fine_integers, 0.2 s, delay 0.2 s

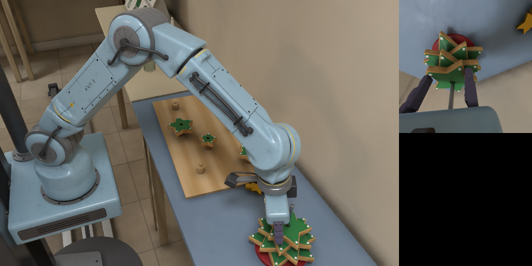R 498 -387 95, 16 -6 -99, 43 90 1, 66. Camera 170 -785 719, 27 72 -64, 94 -35 0
49821,-38736,9507,6513,29021,-393,6645

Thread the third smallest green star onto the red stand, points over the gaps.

49235,-34291,11456,7909,28673,-600,6344
